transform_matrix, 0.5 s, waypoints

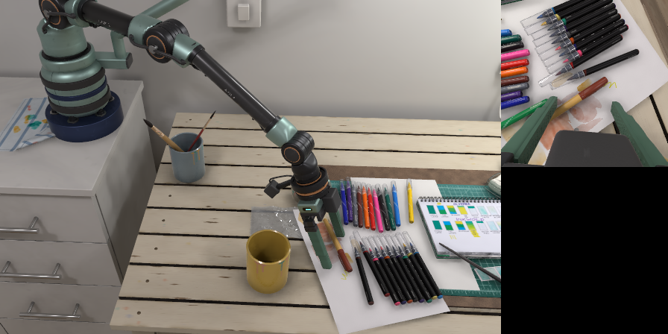R 315 587 777, 19 36 -91, 92 -39 4, 80. Camera 868 447 1462, -75 -3 -66, -5 100 0
matrix: 0.340 0.920 0.193 0.315 0.848 -0.389 0.360 0.587 0.406 0.042 -0.913 0.777; gripper: 0.080

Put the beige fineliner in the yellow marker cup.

matrix: 0.362 0.923 0.130 0.302 0.891 -0.384 0.242 0.562 0.274 0.028 -0.961 0.774
